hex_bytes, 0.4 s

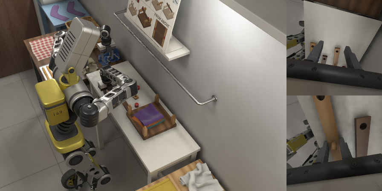R -206 1469 1494, 0 100 0, 88 0 48, 27. L -219 1333 1703, 0 100 -1, 88 0 48, 55. Base. Camera 1485, 1 70 71, 100 -1 0

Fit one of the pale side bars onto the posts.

7FC80B704800800800FF080080080080080080098D800800800
